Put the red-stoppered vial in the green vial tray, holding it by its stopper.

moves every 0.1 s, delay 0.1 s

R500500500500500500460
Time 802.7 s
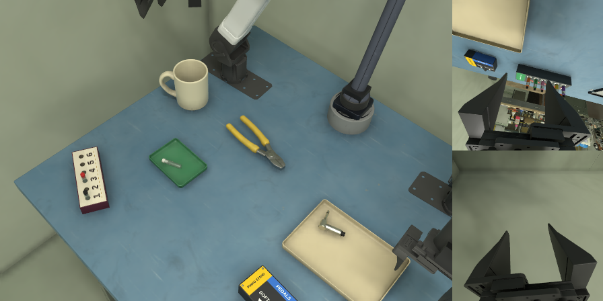C552 R456684502458590509450485415075 L576684328461586467570505429075

R499500494500498500460
R497500485501494501460
R495501473502490502472
R493502463503486502500
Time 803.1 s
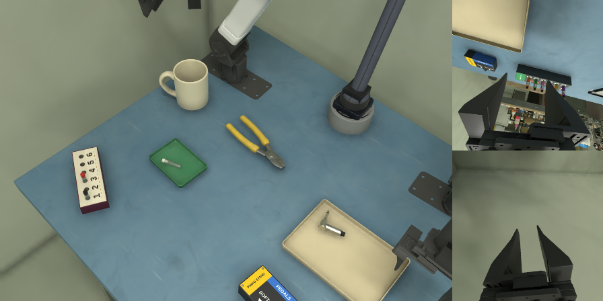C552 R455684498457590508455486412035 L576684328461586467570505429075

R491502455503483502500
R490502449503481503500
R490501446503480504500
R491501446503480504500
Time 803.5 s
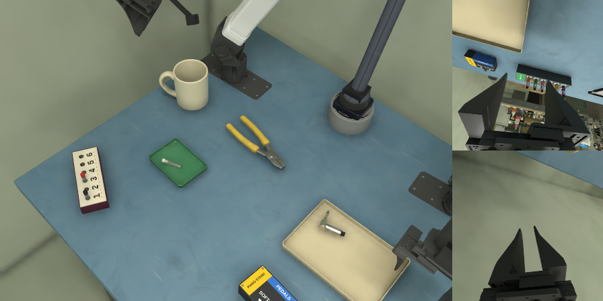C552 R450685477452588499482489402024 L576684328461586467570505429075

R492500446503480504500
R492502445503480504500
R491503446502481504500
R489501446502481504500
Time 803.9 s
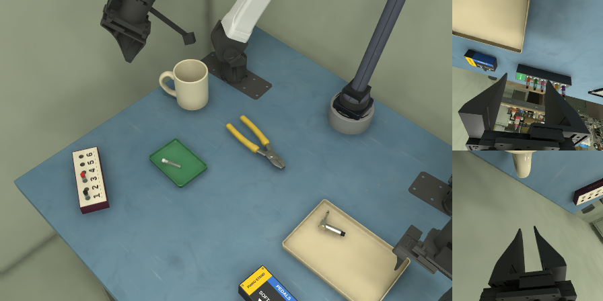C552 R447685458449585489508492401024 L576684328461586467570505429075

R488500445501481505500
R488500444501481505500
R489500444500481505500
R489500443500480505500
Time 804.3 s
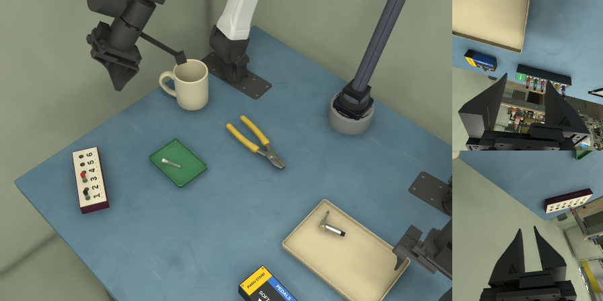C552 R442685434449582474538495408024 L576684328461586467570505429075

R489501444500480505500
R489502444500480505500
R489503447500481505500
R490505452499482505500
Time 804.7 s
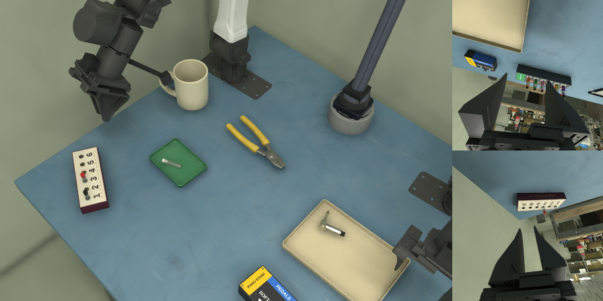C552 R438686415452579462560498420024 L576684328461586467570505429075

R490507461499486504500
R491509472499490502500
R492509481499494501500
R495507488
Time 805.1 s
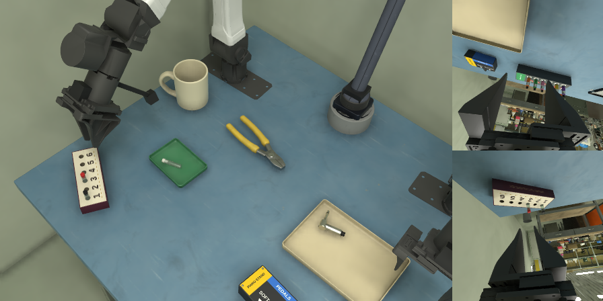C552 R434689401457577453573500432024 L576684328461586467570505429075

R497503493
hold
R499500497
hold
hold
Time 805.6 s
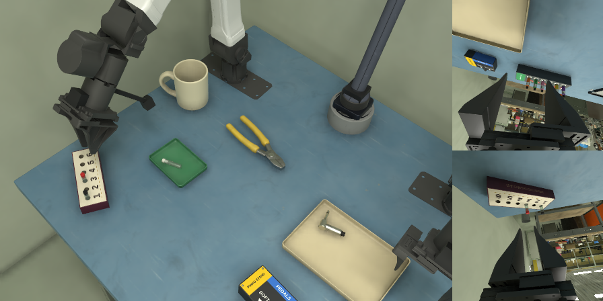C552 R433690400457577453573500432024 L576684328461586467570505429075

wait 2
R497507494501499500500
R493514490502499499500
R489521487502500498500
R488524485503500497500
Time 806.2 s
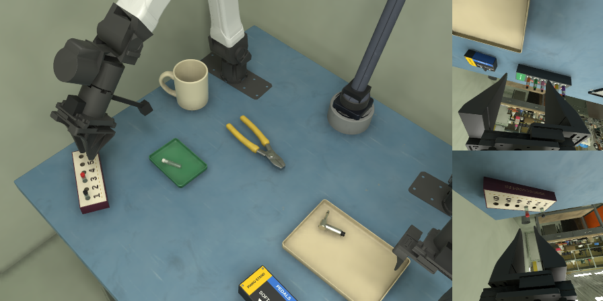C552 R430695397458579455573500432024 L576684328461586467570505429075

R490521485
R491516489501500499500
R495510492
R496507494
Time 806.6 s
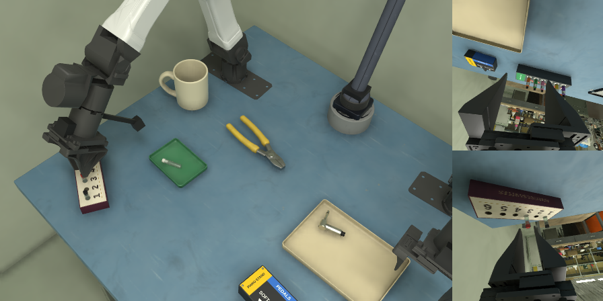C552 R427702393460581457574500432024 L576684328461586467570505429075

hold
R499502497
hold
hold
hold
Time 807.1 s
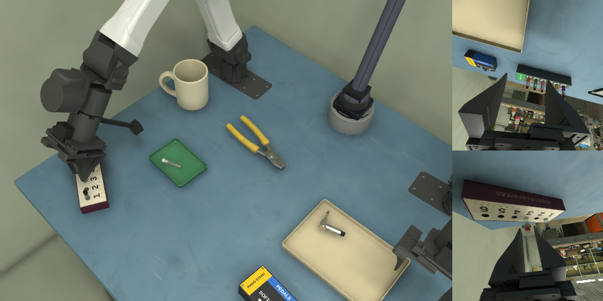C552 R427703392460581457574500432024 L576684328461586467570505429075

R499500498500500500483
hold
hold
hold
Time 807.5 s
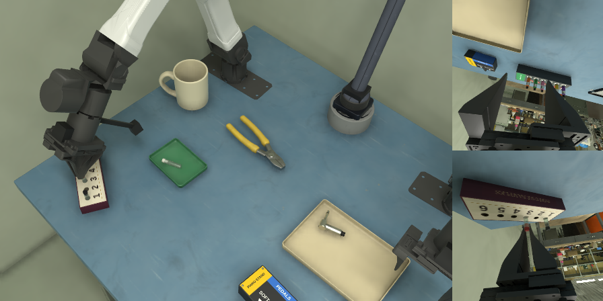C552 R427703392460581457574500432008 L576684328461586467570505429075

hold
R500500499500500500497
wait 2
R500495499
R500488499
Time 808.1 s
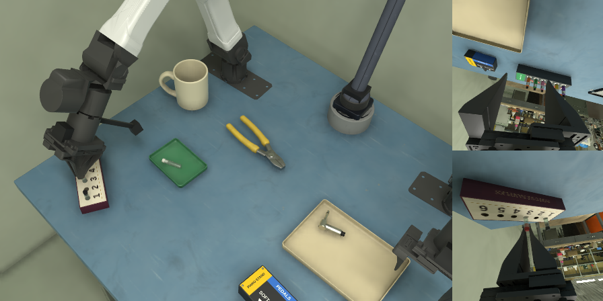C552 R427702392460581457574500432008 L576684328461586467570505429075

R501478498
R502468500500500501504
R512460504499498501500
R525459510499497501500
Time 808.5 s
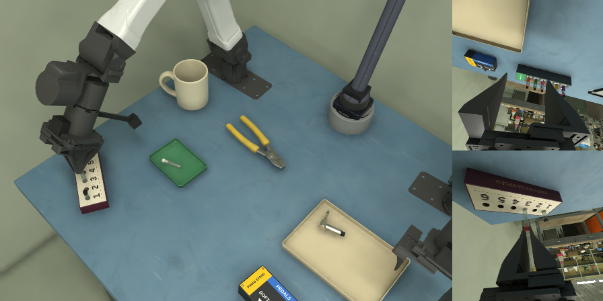C552 R427696392460581457574500432009 L576684328461586467570505429075

R538473518500497500500
R549490523500497500500
R555503527501497499500
R555505528501497499500
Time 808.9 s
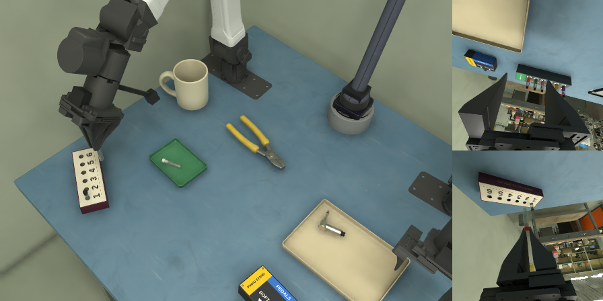C552 R443685399462580454577500436008 L576684328461586467570505429075

R553505527501497500500
R554506527501497500500
R549513524501497500500
R540519521501498500500
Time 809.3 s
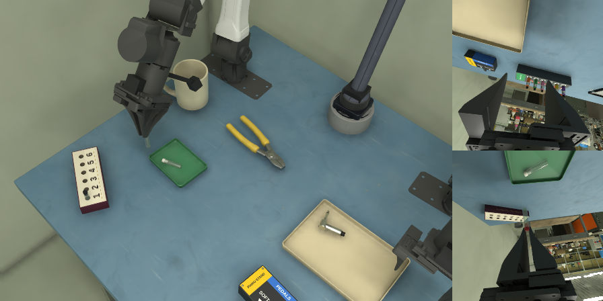C552 R462687408464580452580500440008 L576684328461586467570505429075

R526524515
R514523509501499500500
R506517504
R502510502
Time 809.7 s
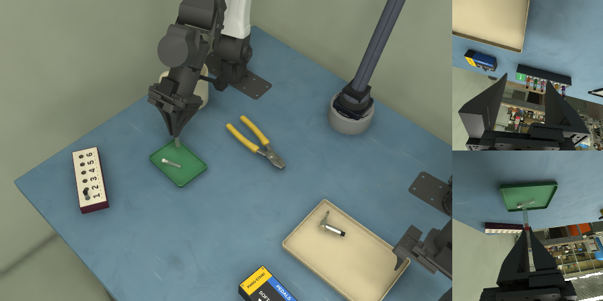C552 R473695413465581452581500442008 L576684328461586467570505429075

hold
hold
hold
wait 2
R499506500501500501500
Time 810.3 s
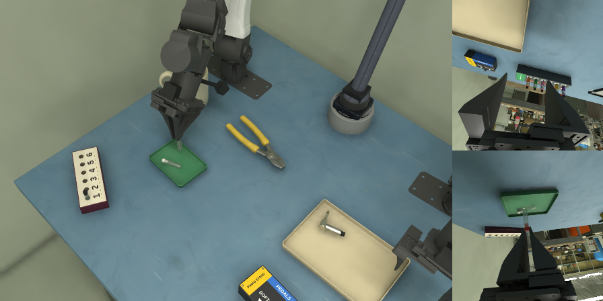C552 R474697414466581452582500442008 L576684328461586467570505429075

R497511499
R497513499502500501500
R498511498
R497509499501500501500
